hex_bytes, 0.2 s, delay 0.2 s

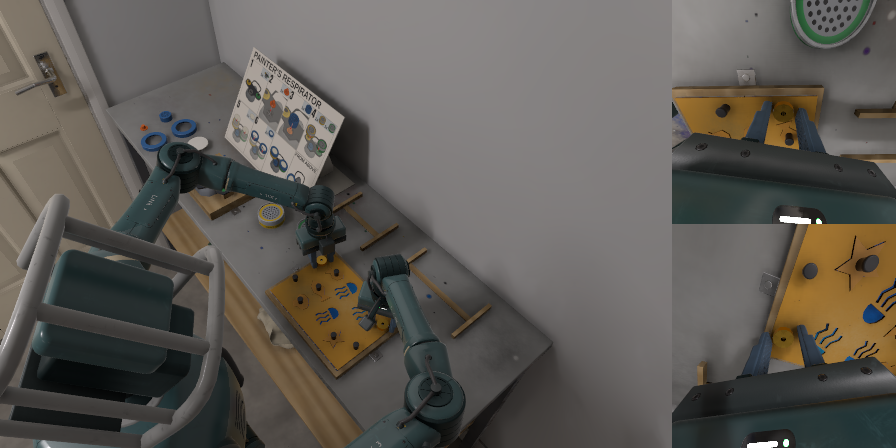R 102 1011 555, 0 100 0, -95 -1 32, 36. L -38 1010 733, 0 100 0, 91 0 42, 34. Base. Camera 1049, 0 77 64, 100 0 0

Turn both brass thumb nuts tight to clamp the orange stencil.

800800800800800800FFF7FA7FF800800800800FFF800800800
